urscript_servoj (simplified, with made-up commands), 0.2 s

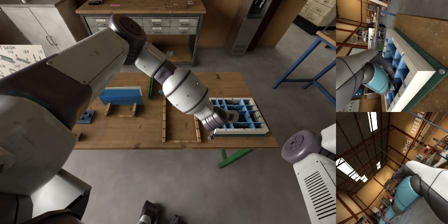R joints 79 13 9 134 -59 -78 72, 513 -530 1574, 75 -64 15, -66 -69 30, 119, tips 21 -14 152, 30 130 154, 6 130 155. L joints 109 19 -124 108 4 -58 53, 695 -97 811, 66 23 -71, -38 93 -5, 5, tips 21 -46 153, 34 -71 154, 9 -71 154. Torso joints 475. Base. Head 24 55. Camera 185 29 1426, 53 23 -82, 41 -91 0
right: servoj([1.3786, 0.2352, 0.1557, 2.3386, -1.0310, -1.3566, 1.2498])
right: rq_move(0)
right: set_thumb([0.021, -0.014, 0.152])
right: set_index([0.030, 0.130, 0.154])
right: set_middle([0.006, 0.130, 0.155])
left: servoj([1.8989, 0.3247, -2.1654, 1.8851, 0.0656, -1.0077, 0.9293])
left: rq_move(245)
left: set_thumb([0.021, -0.046, 0.153])
left: set_index([0.034, -0.071, 0.154])
left: set_middle([0.009, -0.071, 0.154])
set_torso([0.475])
set_base([0.000, 0.000, 0.0000])
set_head([0.4178, 0.9585])

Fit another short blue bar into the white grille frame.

right: servoj([1.3827, 0.2349, 0.1528, 2.3392, -1.0325, -1.3583, 1.2473])
left: servoj([1.9682, 0.3668, -2.1717, 1.9394, 0.0975, -0.9540, 0.9022])
left: rq_move(226)
left: set_thumb([0.021, -0.040, 0.153])
left: set_index([0.034, -0.077, 0.154])
left: set_middle([0.009, -0.077, 0.154])
